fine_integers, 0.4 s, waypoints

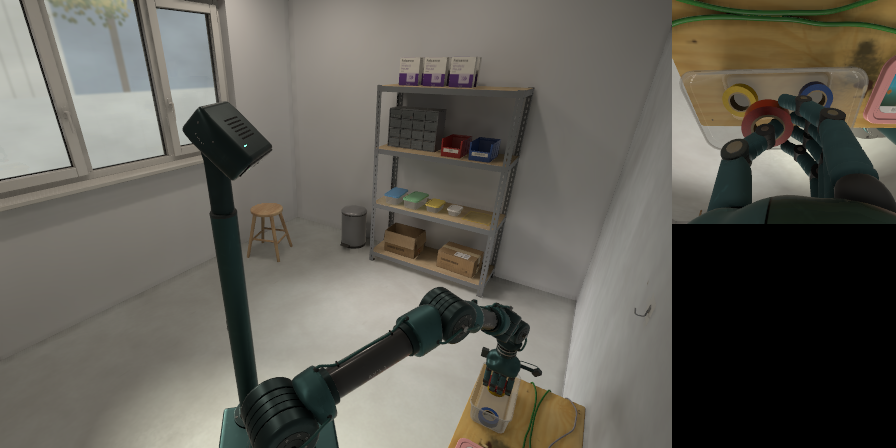R 734 266 106, 0 0 -100, -68 -73 0, 5, tips 0 -9 143, 35 2 145, 12 14 146, -12 14 147, -35 2 145. Camera 50 -493 1095, 15 90 -41, 99 -17 0
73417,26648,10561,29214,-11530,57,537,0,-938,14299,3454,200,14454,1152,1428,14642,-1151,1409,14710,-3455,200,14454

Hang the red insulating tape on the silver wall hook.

74254,22581,24566,27682,-10940,4291,0,0,238,13717,3454,187,14456,1152,570,14341,-1152,443,14353,-3455,187,14456
